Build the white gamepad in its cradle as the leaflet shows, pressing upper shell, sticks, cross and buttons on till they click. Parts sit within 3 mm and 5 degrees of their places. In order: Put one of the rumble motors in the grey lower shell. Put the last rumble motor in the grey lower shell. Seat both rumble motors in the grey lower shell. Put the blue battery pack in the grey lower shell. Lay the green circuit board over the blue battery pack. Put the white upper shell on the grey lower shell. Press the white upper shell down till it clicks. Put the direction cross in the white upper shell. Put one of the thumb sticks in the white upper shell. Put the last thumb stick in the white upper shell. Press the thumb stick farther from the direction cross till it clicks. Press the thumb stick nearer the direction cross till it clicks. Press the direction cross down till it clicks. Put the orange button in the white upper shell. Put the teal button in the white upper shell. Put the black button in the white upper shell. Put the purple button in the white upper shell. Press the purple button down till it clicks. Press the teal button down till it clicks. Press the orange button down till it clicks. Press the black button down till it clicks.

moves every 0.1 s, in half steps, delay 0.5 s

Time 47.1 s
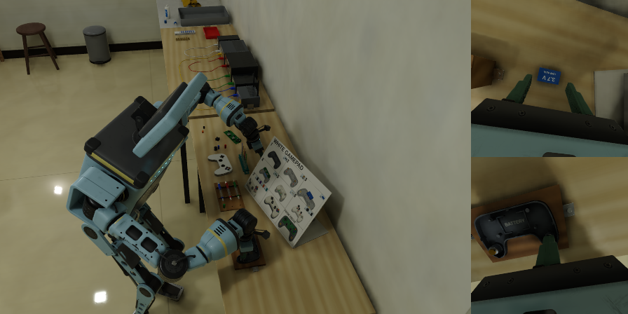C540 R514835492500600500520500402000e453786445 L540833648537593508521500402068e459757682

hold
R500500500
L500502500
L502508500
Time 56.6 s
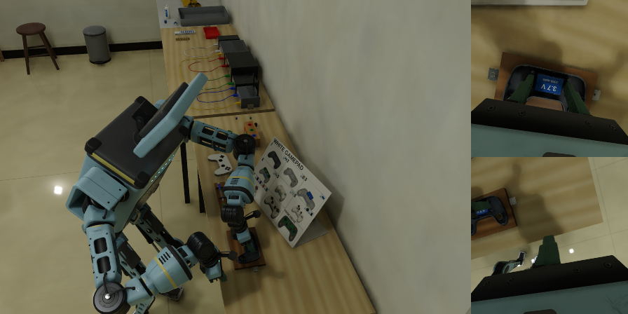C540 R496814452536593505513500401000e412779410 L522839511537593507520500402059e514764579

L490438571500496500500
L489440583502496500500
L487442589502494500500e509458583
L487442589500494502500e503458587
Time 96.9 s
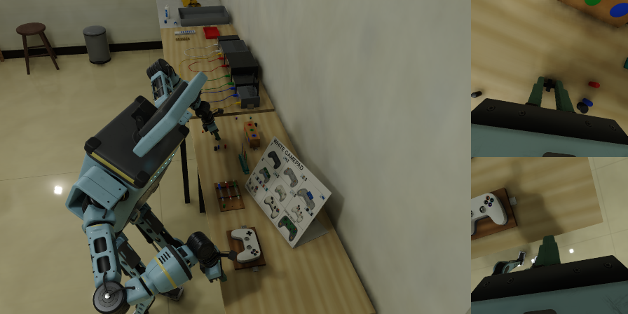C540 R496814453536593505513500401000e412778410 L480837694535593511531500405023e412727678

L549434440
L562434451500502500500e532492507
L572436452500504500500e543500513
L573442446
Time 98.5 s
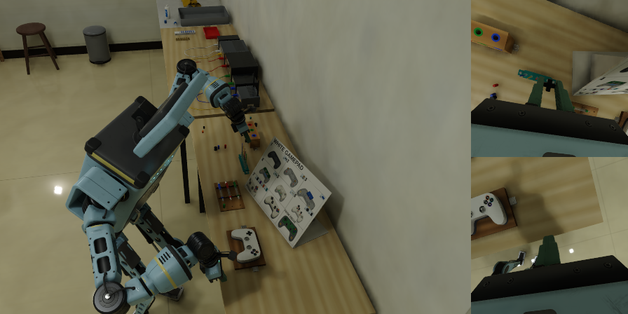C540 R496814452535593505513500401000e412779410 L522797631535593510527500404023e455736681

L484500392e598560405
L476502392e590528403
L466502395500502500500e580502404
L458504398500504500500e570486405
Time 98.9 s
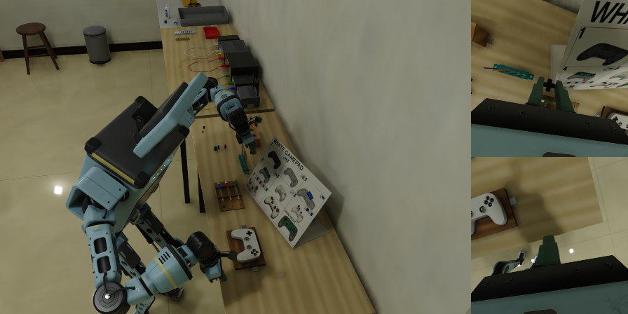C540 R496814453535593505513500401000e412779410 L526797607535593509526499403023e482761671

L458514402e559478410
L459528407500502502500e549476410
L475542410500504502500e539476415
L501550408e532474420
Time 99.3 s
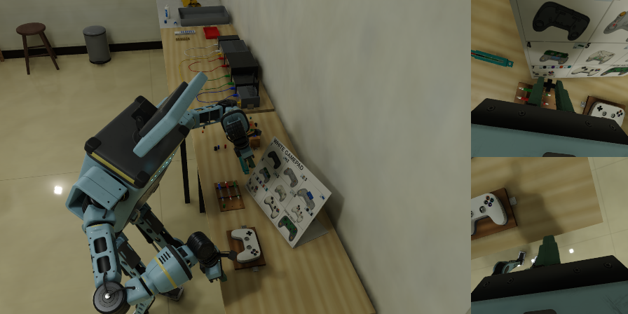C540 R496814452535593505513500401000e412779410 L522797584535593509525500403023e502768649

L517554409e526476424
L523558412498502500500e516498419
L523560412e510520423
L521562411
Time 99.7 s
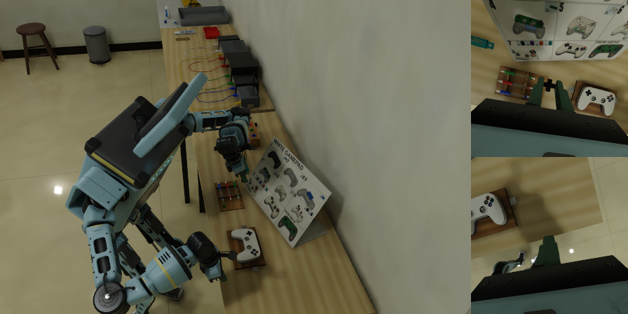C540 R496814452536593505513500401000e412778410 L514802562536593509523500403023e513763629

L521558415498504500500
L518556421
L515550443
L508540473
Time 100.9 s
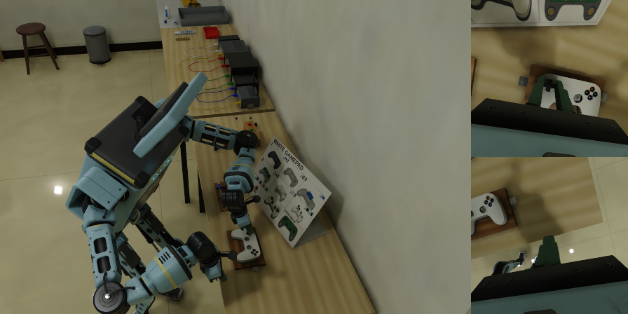C540 R496814453536593505513500401000e412778410 L522831523536593507520500402023e516771594

L500500500502500504500
L498500500505500508500
L498502498509502513500
L498502498511502517500
L498500498509500515500
L498500498507500509500
L500504500
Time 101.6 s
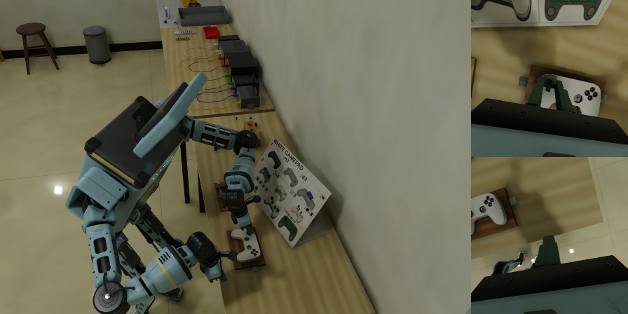C540 R496814452536593505513500401000e412779410 L522831523535593507520500402023e516771594

L500508500
L502508500
L504504498
L504500496
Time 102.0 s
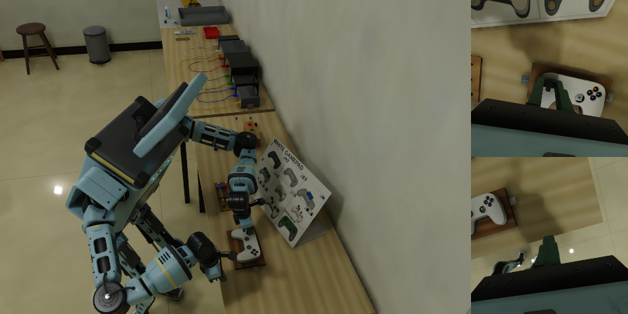C540 R496814452536593505513500401000e412779410 L522832523524596514519510402023e516771590

L504500496
L502502498494500494500
L502502500489500485500
L500502502487500481500
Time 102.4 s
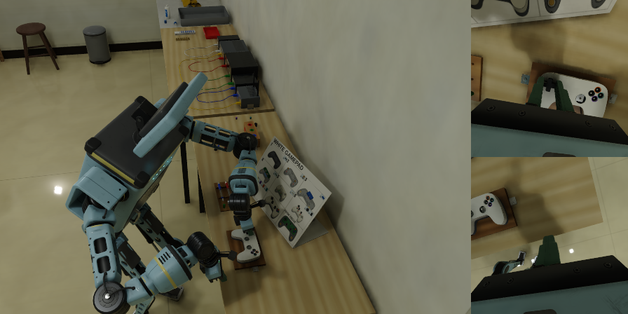C540 R496814452536593505513500401000e412778410 L522833523523596516519511402023e515771590

L500504504489498483500
L498504504
L500504502498500498500
hold
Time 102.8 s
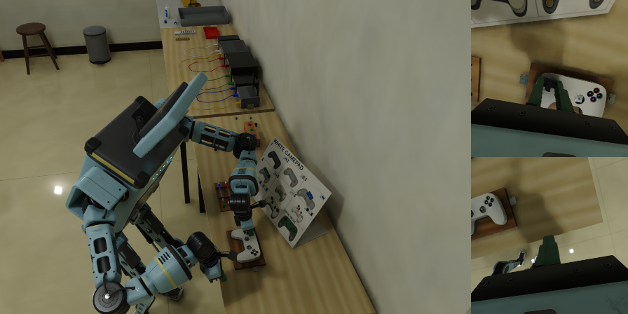C540 R496814452536593505513500401000e412779410 L522833522526596513519508402023e516771591

hold
L500500502
hold
hold
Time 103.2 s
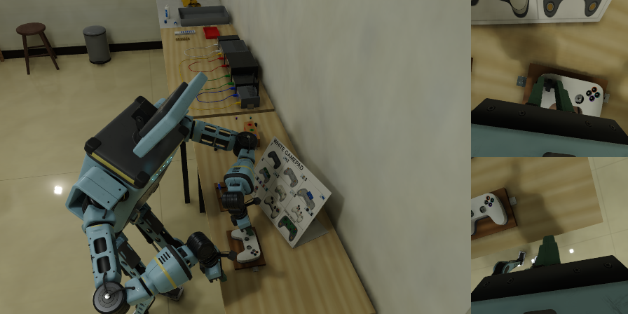C540 R496814452536593505513500401000e412779410 L522833523535593507520500402023e516772594

hold
L500500500500500500510
hold
hold
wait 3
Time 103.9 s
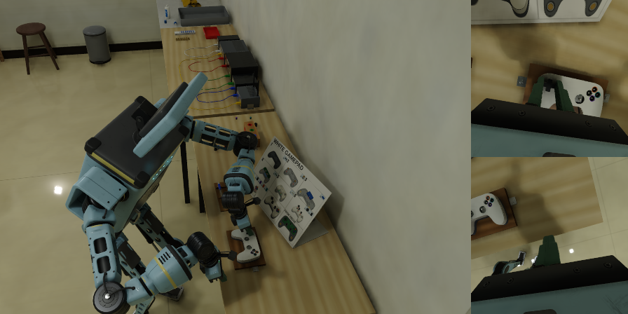C540 R496814452536593505513500401000e412779410 L522834523535593507519500402023e516772594

L500492500e502488498
L500480500
L495464512
L489448535
L481440557
L478440575500502500500
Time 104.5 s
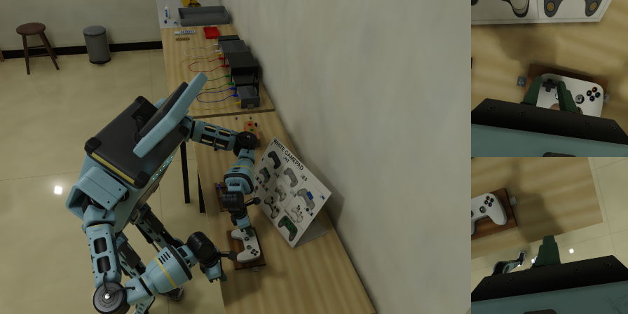C540 R496814452536593505513500401000e412778410 L522833523535593507519500402033e516771594

L473442584
L473442586
L473444586e492460580
L473446588502502500500e487440585
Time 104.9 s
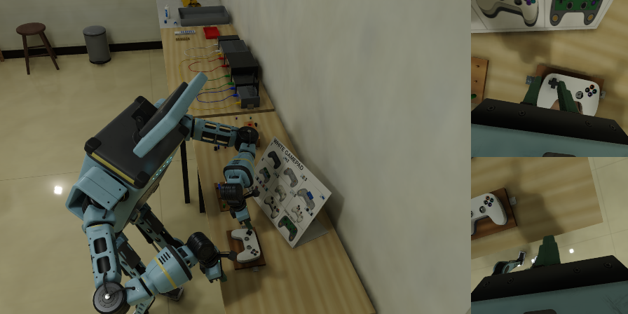C540 R496814452536593505513500401000e412778410 L519822530536593506519499402033e517766601

L487450589e477446588
L515458587e466466600
L539470585500502502500e454482603
L547486590
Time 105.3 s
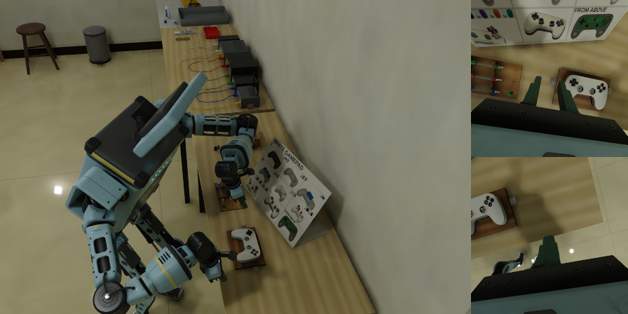C540 R496814452536593505513500401000e412778410 L514810548536593506518499402033e516759618

L547494594500502500500
L542498600
L532500603
L524500604502502498500
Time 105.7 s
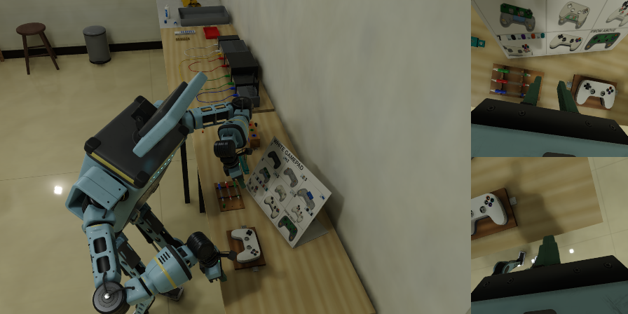C540 R496814452536593505513500401000e412778410 L516800567535593505516500401033e509751640

L516500606
L506500605
L496500606
L490502606
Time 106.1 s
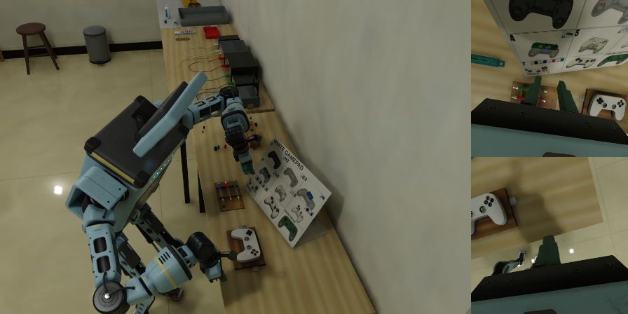C540 R496814452536593505513500401000e412778410 L524800589535594505516499401033e493752662

L482504605e388504541
L472508602502502500500
L464512599
L456516597
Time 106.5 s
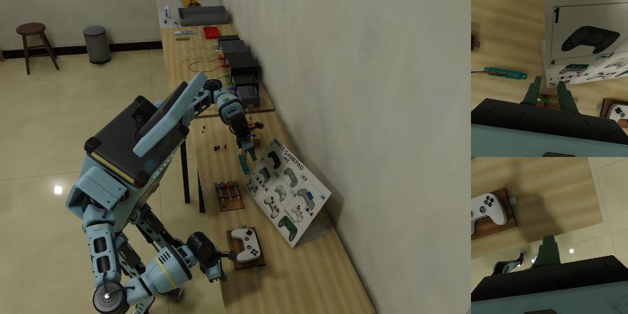C540 R496814452536593505513500401000e412778410 L526800612535593505515500401033e471752677

L449520592e381500503
L443526586e386502493
L438532579e389502485
L432538571502502500500e395500478
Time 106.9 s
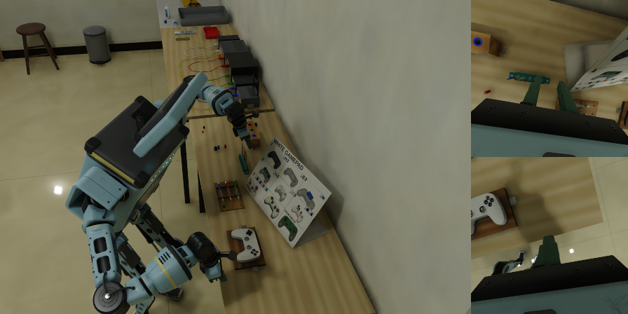C540 R496814452536593505513500401000e412778410 L520802635535594505513500401033e445752685

L429544563e398500472
L425550554e404500466
L428550543e418500465
L438546527500502502500e444478472
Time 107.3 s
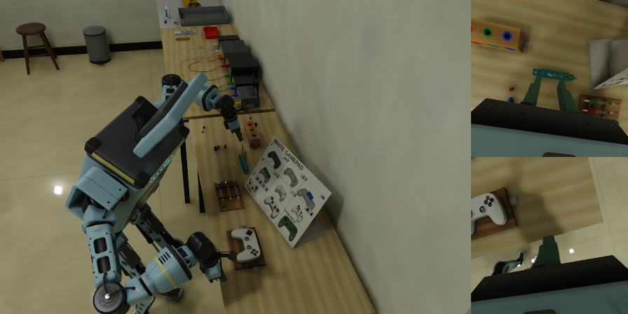C540 R496814452536593505513500401000e412778410 L507807654535594504514499401033e419752684

L444544520e475422482
L445546516e503390488
L441554511e515406491
L451550510500502500500e518444495
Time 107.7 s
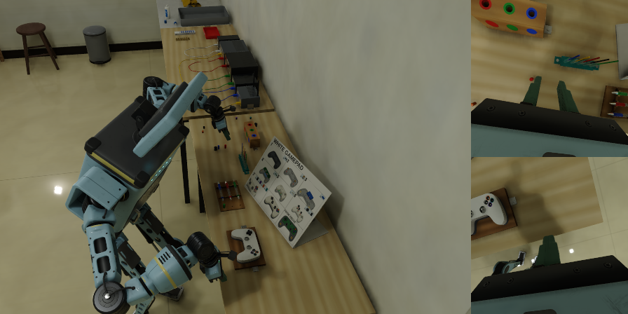C540 R496814452536593505513500401000e412778410 L491818665535593504512500401033e398752677

L473532516e524464500
L491516515e524476504
L499508508
hold
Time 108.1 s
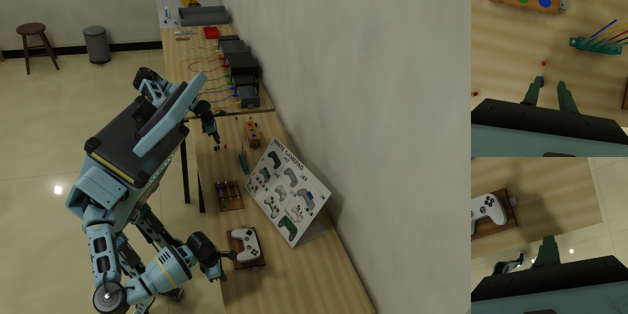C540 R496814452536593505513500401000e412778410 L479828669534594504512500401033e396734674

hold
L500498500
hold
hold
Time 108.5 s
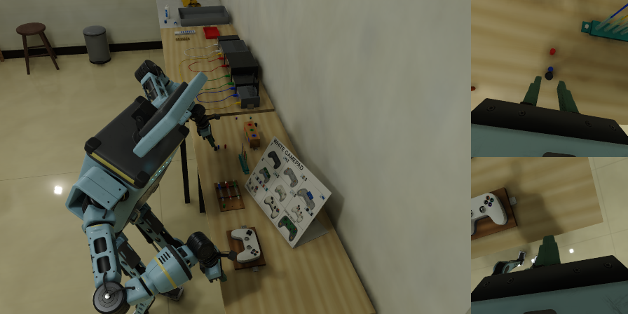C540 R496814452536593505513500401000e412779410 L475833672535594504511500401033e400729674

hold
L502508500e508502505
L506516500e515506509
L510526499e525512514
L512532499e529516516
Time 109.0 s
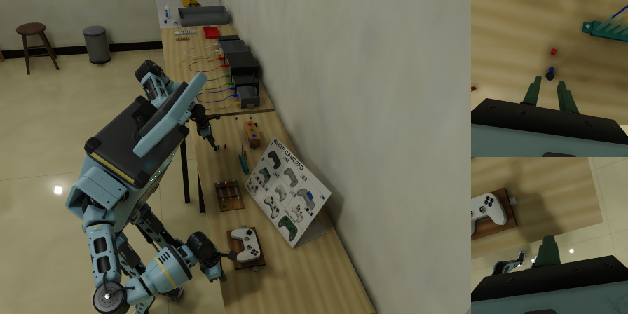C540 R496814452536593505513500401000e412778410 L475833672535594504511500401033e400728674

L510528501e525514514
L506520500e519508510
Le510504505
L500502500
hold
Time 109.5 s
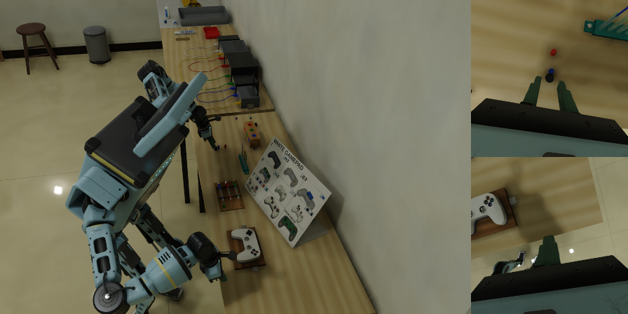C540 R496814452535593505513500401000e412779410 L476837672535594504511500401033e405731677

hold
hold
hold
hold
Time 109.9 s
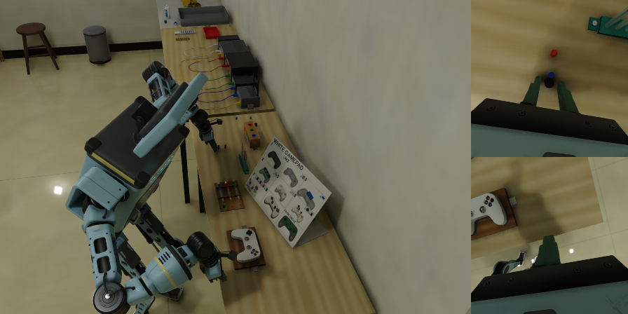C540 R496814452536593505513500401000e412778410 L477840672535594504511500401033e408732678

L500500500500500500479
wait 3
L500500500500500500493
L500500500500500500493
hold
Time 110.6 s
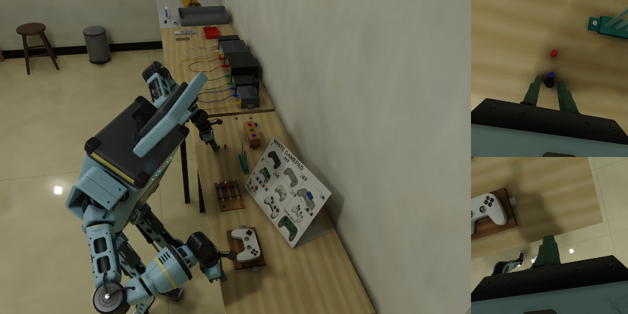C540 R496814452536593505513500401000e412778410 L477841672535594504511500401023e408732678

hold
L496494500
L492482499
L491464493
L497442482
L520430477500502500500
L552428482500504500500
L574432480498504500500
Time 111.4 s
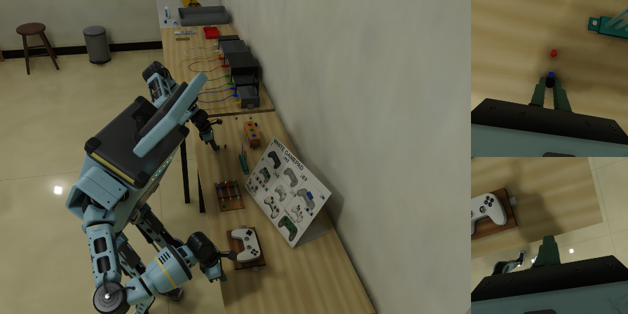C540 R496814453536593505513500401000e412778410 L477840672535594504511500401016e407730677

L581436470498504500500
L579440460
L578444452500502498500
L575450442500502498500
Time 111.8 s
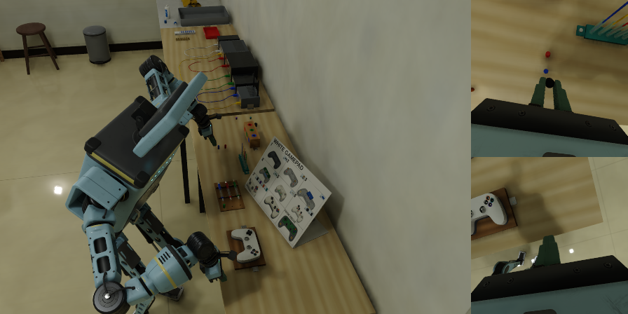C540 R496814452536593505513500401000e412778410 L479826668534594504510500401016e409718673

L571456433500502500500
L566460425500502500500
L563466419
L555472412498502500500e581542518
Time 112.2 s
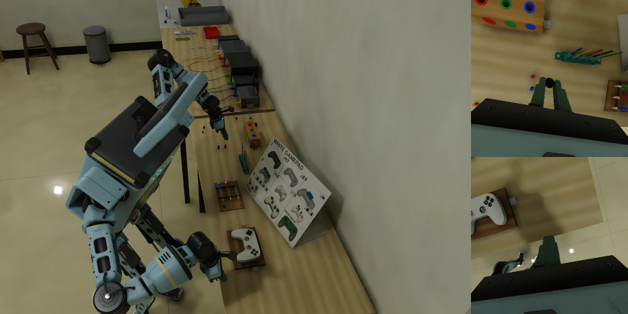C540 R496814452536593505513500401000e412778410 L497813661534594503508500400016e420714675

L549478408
L542482403498502498500
L534486398
L526490402500502500500
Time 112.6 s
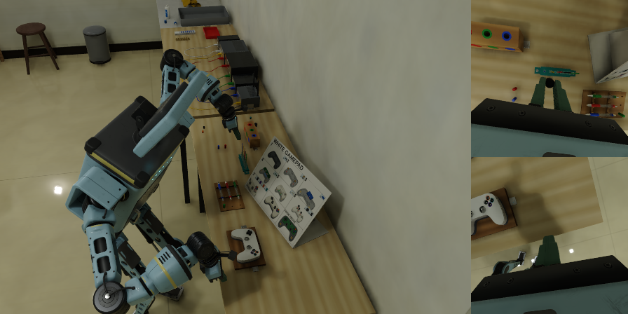C540 R496814452536593505513500401000e412778410 L512803646534594503506501400016e435718678

L517494411
L511498417500502500500
L503500412e600632448
L498500402500502500500e604620422
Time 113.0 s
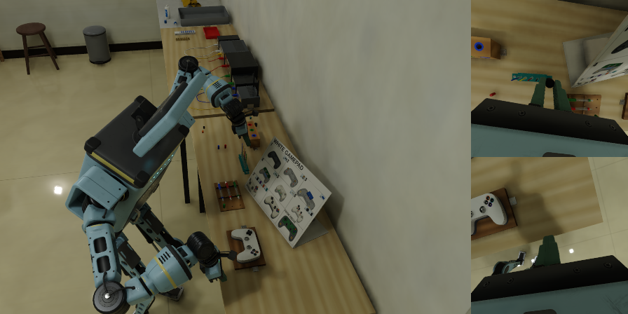C540 R496814453535593505513500401000e412778410 L522799625535594502505500400016e456732680

L490498395e602592404
L480500394500502502500e590554401
L472500393e582518406
L464500397500504500500e574494407
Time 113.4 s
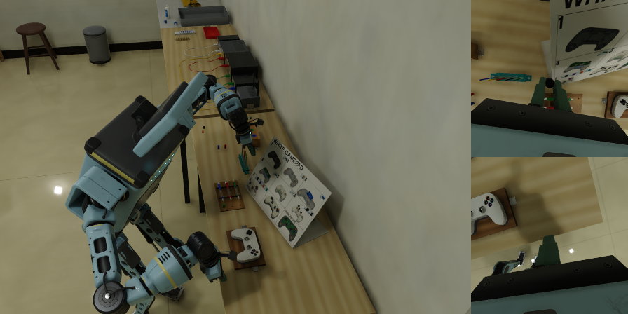C540 R496814453536593505513500401000e412778410 L526798606534594501504500400016e479759673

L456502400500504500500e565480409
L449504404500504502500e557472410
L447518410500504502500e547468411
L448534416498504500500e537470417
